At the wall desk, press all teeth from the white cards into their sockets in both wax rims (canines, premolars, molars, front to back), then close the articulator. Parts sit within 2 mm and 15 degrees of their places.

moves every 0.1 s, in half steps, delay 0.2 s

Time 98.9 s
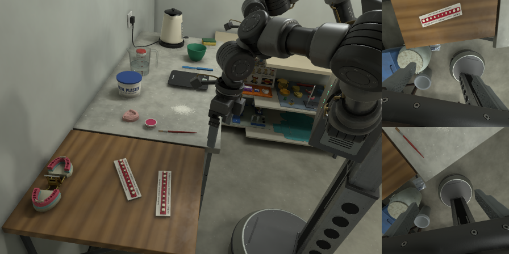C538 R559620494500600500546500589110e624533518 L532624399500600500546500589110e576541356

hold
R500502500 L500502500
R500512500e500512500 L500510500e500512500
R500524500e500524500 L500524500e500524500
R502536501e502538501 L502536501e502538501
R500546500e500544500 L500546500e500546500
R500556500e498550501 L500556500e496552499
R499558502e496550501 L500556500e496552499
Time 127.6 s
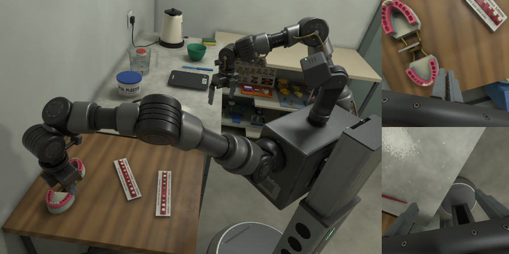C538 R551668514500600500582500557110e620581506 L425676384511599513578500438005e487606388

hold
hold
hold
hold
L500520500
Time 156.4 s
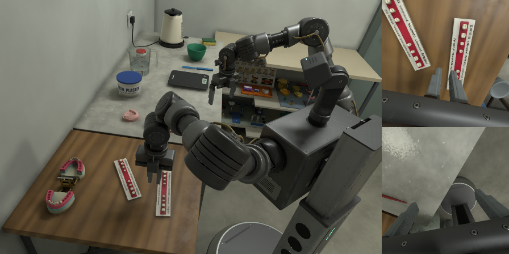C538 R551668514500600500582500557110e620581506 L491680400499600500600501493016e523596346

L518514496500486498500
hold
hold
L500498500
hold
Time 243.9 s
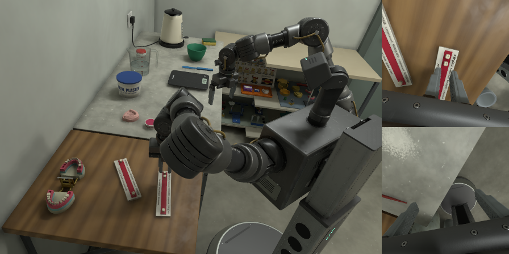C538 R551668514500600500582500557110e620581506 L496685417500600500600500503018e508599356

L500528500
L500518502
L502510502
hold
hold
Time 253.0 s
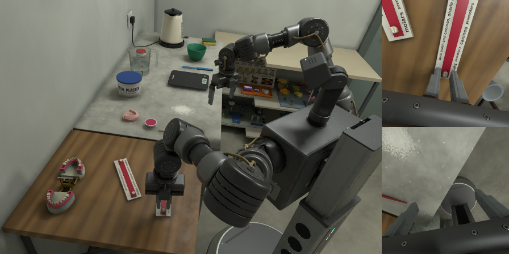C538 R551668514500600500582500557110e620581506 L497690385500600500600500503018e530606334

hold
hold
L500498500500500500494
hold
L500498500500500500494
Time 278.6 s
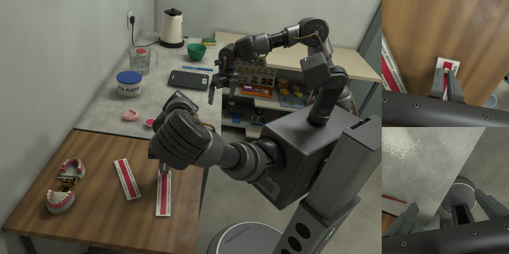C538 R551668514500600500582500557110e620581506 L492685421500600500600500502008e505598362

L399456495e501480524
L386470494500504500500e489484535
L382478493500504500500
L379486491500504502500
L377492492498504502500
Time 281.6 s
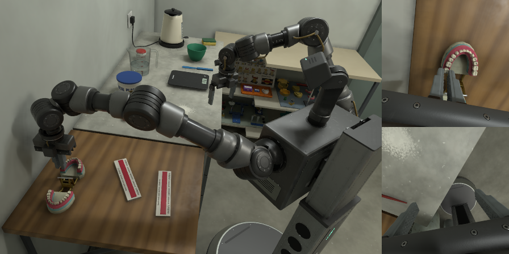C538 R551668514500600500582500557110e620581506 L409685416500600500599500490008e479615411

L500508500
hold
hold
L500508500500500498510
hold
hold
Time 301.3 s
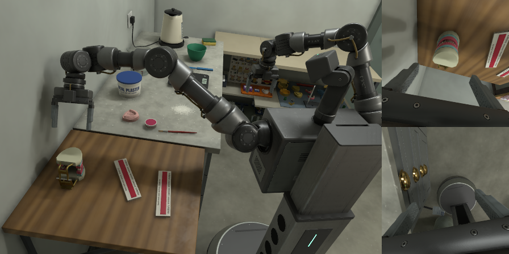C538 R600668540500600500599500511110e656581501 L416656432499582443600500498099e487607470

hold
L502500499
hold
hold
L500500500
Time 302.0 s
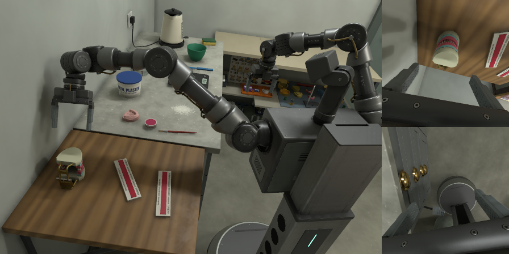C538 R600668540500600500599500511110e656581501 L417656432499582443600500498099e487607470

done
